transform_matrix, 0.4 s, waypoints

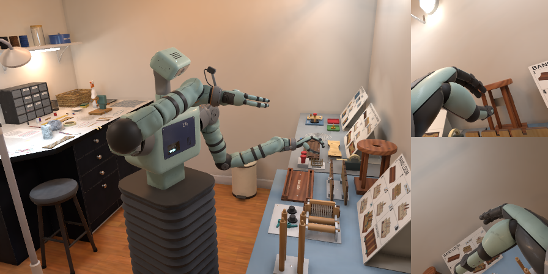R 422 14 582, 31 92 -22, 94 -34 -7, 81, tips 13 -10 103, 18 89 104, 3 90 105. L 434 597 211, 86 12 -50, -35 -59 -73, 25, tips 13 -20 104, 20 -58 106, 5 -58 105. Base. Camera 948 -880 818, -61 73 -33, 78 62 -6
right matrix: 0.142 0.939 0.313 0.422 0.187 -0.336 0.923 0.014 0.972 -0.073 -0.224 0.582; gripper: 0.081; thumb: 0.013 -0.010 0.103; index: 0.018 0.089 0.104; middle: 0.003 0.090 0.105
left matrix: 0.378 -0.347 0.858 0.434 -0.802 -0.586 0.117 0.597 0.462 -0.733 -0.500 0.211; gripper: 0.025; thumb: 0.013 -0.020 0.104; index: 0.020 -0.058 0.106; middle: 0.005 -0.058 0.105
base: 0.000 0.000 0.000

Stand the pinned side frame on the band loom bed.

right matrix: 0.142 0.939 0.313 0.421 0.187 -0.336 0.923 0.014 0.972 -0.072 -0.224 0.583
left matrix: 0.509 -0.630 0.587 0.449 -0.853 -0.462 0.243 0.611 0.119 -0.624 -0.772 0.198; thumb: 0.012 -0.020 0.104
